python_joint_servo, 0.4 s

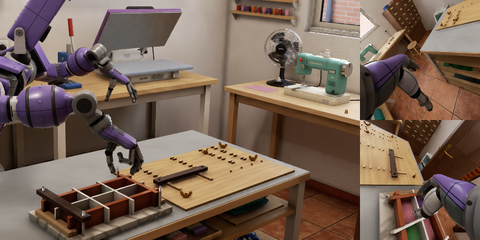R joints 102 92 -65 95 87 -58 6, 493 -503 112, 1 0 -100, 100 -2 1, 39, tips 15 20 124, 24 74 125, 6 74 125, -10 40 66. L joints 58 70 -8 131 63 -89 41, 455 302 122, 0 0 -100, -100 0 0, 96, tips 15 12 123, 21 -106 124, 4 -106 125, -13 -107 122. Torso joints 362. Base. Camera 531 -1898 654, 8 96 -27, 100 -7 4
right.servo_j([1.776, 1.598, -1.139, 1.664, 1.519, -1.012, 0.107])
right.gripper.move(0.039)
right.move_thumb(0.015, 0.020, 0.124)
right.move_index(0.024, 0.074, 0.125)
right.move_middle(0.006, 0.074, 0.125)
right.move_ring(-0.010, 0.040, 0.066)
left.servo_j([1.013, 1.227, -0.147, 2.286, 1.099, -1.558, 0.714])
left.gripper.move(0.096)
left.move_thumb(0.015, 0.012, 0.123)
left.move_index(0.021, -0.106, 0.124)
left.move_middle(0.004, -0.106, 0.125)
left.move_ring(-0.013, -0.107, 0.122)
torso.move(0.362)
base.move(0.000, 0.000, 0.000)

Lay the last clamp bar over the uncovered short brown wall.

right.servo_j([1.847, 1.247, -1.209, 1.684, 1.006, -1.254, 0.887])
right.move_thumb(0.015, 0.019, 0.124)
right.move_index(0.024, 0.073, 0.125)
right.move_middle(0.006, 0.073, 0.125)
left.servo_j([1.005, 1.227, -0.146, 2.286, 1.097, -1.552, 0.714])
torso.move(0.363)
